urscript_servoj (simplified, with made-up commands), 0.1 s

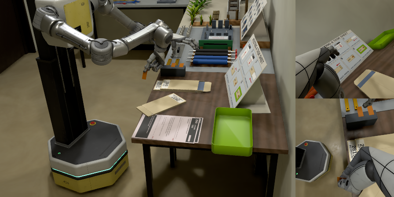R joints 70 22 -62 84 90 -101 8, 550 -12 144, -51 -53 -67, 11 74 -67, 0, tips 17 40 134, 19 52 135, 7 48 70, -11 46 62. L joints 21 40 -31 117 7 -58 51, 672 221 157, 41 -16 -90, -90 8 -43, 104, tips 6 39 115, 25 -142 112, 7 -143 112, -12 -143 109. Torso joints 711. Base. Camera 1466 -1580 1000, -44 75 -49, 88 47 -7
right: servoj([1.2136, 0.3818, -1.0808, 1.4629, 1.5783, -1.7625, 0.1464])
right: rq_move(255)
right: set_thumb([0.017, 0.040, 0.134])
right: set_index([0.019, 0.052, 0.135])
right: set_middle([0.007, 0.048, 0.070])
right: set_ring([-0.011, 0.046, 0.062])
left: servoj([0.3605, 0.6900, -0.5421, 2.0406, 0.1249, -1.0047, 0.8862])
left: rq_move(0)
left: set_thumb([0.006, 0.039, 0.115])
left: set_index([0.025, -0.142, 0.112])
left: set_middle([0.007, -0.143, 0.112])
left: set_ring([-0.012, -0.143, 0.109])
set_torso([0.711])
set_base([0.000, 0.000, 0.0000])

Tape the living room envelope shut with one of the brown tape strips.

right: servoj([1.2690, 0.3779, -1.1731, 1.4378, 1.6079, -1.7599, -0.0861])
right: rq_move(254)
right: set_thumb([0.018, 0.046, 0.132])
right: set_index([0.020, 0.048, 0.133])
right: set_middle([0.007, 0.048, 0.069])
left: servoj([0.4087, 0.5942, -0.5330, 1.9168, 0.2385, -0.9556, 0.9432])
left: set_thumb([0.006, 0.039, 0.116])
left: set_middle([0.007, -0.143, 0.113])
left: set_ring([-0.012, -0.143, 0.108])
set_base([0.000, 0.000, -0.0003])
